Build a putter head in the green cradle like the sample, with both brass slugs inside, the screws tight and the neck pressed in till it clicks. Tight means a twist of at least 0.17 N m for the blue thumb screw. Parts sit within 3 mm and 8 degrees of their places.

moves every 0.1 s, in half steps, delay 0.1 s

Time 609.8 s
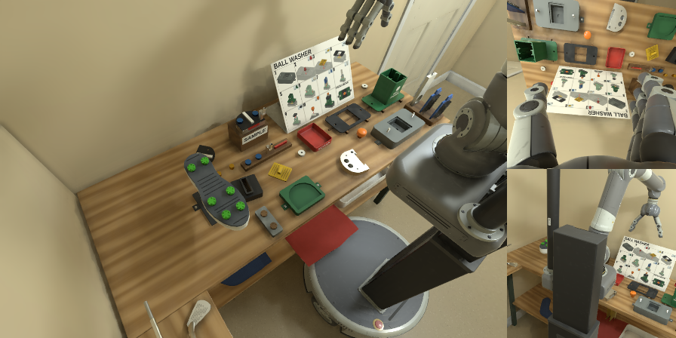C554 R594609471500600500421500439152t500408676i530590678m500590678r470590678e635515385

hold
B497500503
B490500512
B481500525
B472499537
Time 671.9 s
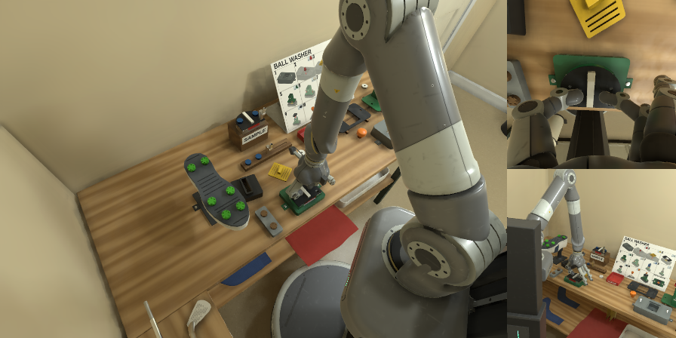C554 R546706377499600501583500556030t500472658i530615665m500525660r470613667e546541352

Rt500499500i500507494r500509493
Ri500504496
R500490500i500502498
R500472500r500501499
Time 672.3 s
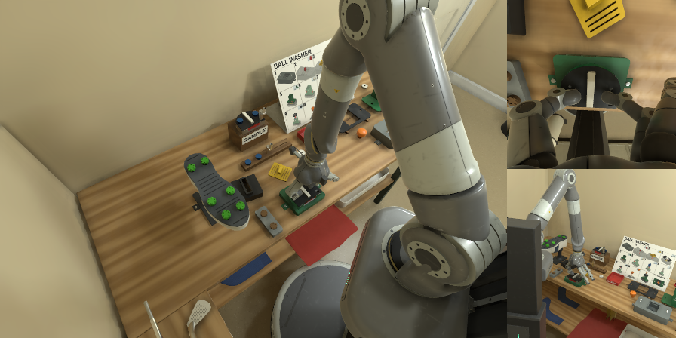C554 R546706377499600500583500556033t500470658i530623658m500527660r470624658e546541351

R484464514499510502500
R458470542500528500500e460496466
R433480567498548499500e431518467
R417486581498564499500e410540468
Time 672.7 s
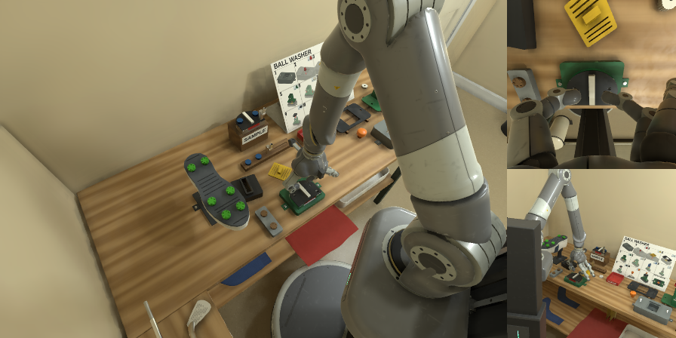C554 R540699384499600501591501542033t500470658i530625657m500527660r470624657e537540343

R408488584501574498500e406554470
R404490587501580498500
R402496583500582500500
R399504576500580500500
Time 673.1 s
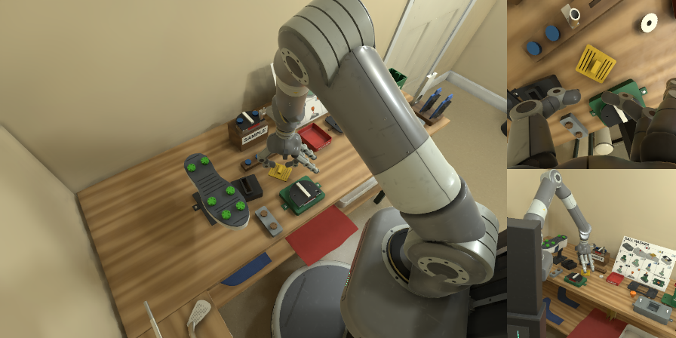C554 R520696403500600500599500485033t500470658i530625657m500527660r470624657e517554338

R403516558500570500500
R410528531502556501500
R433534513502540501500
R460532504502520501500
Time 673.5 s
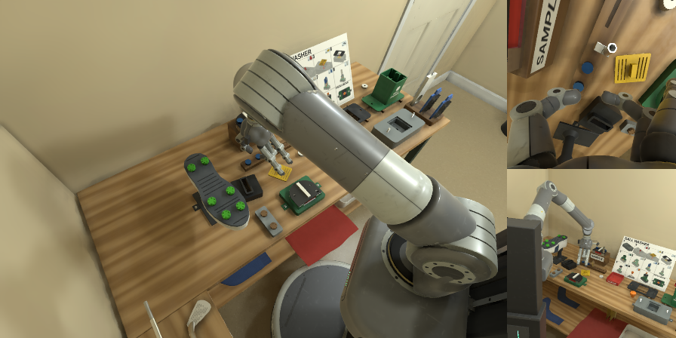C554 R499701413501600499579499439033t500470658i530625657m500527660r470624657e505572336

R485522502502508504500
R497510501
hold
hold
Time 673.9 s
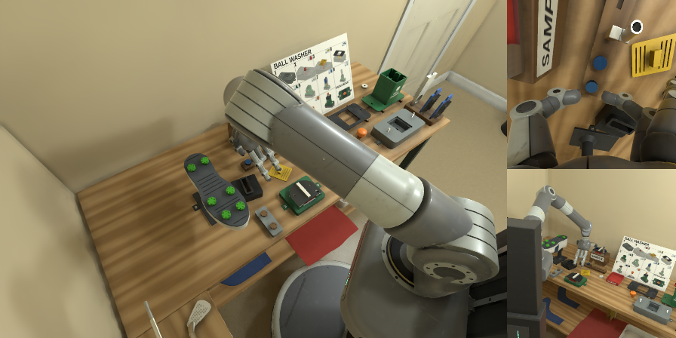C554 R495705413500600500575500434033t500470658i530625657m500527660r470624657e504574336

hold
hold
R501506498
R501514498
R501522498
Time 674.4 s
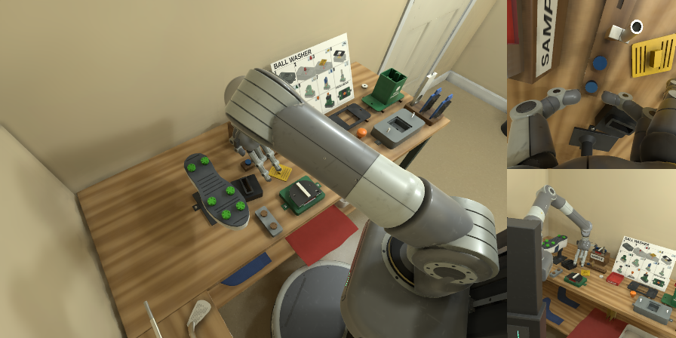C554 R495706413499600500575500434033t500470658i530625657m500527660r470624657e504575337

R499526497
R498522499
R500514500
R502506501
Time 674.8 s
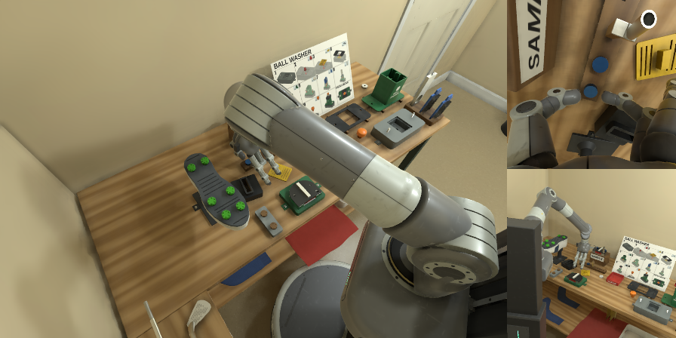C554 R495710413500600500575500434033t500470658i530625657m500527660r470624657e503578338

hold
hold
hold
Rt500505500m500495500
hold
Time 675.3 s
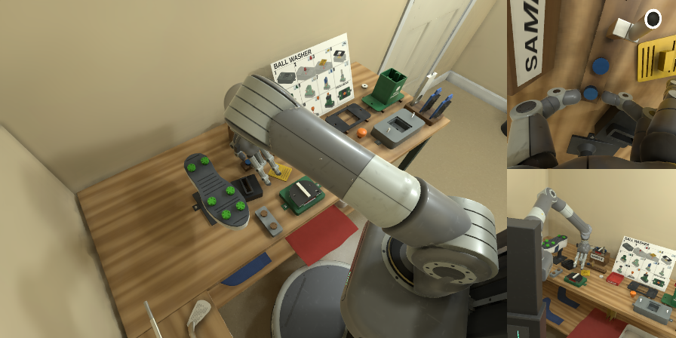C554 R495711413499600500575500434032t500471658i530625657m500526660r470624657e503578338

Rt500505500m500495500
Rt500503500m500495500
Rt500503500m500495500
Rt500503500m500495500
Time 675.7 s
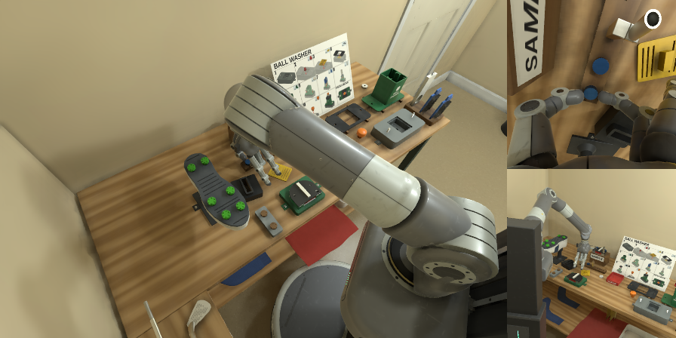C554 R495711413499600500575501434020t500476658i530625657m500519660r470624657e503578338

Rt500504500m500495500
Rt500500499m500498499
Rt500501498i500497503m500496497r500497502
Rt500502498i500493506m500495497r500494505
R500492500t500503498i500493506m500494497r500493506
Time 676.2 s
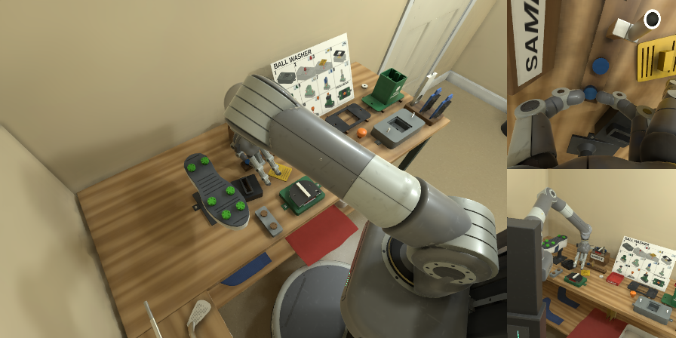C554 R495711413499600500575501434017t500477658i530622659m500517659r470621659e503578338

R500476500i500494505m500495499r500492506
R509456489t500504498i500493505m500495498r500492506
R525442471i500493505m500494498r500492506
R547444447t500505498i500493505m500493497r500492505
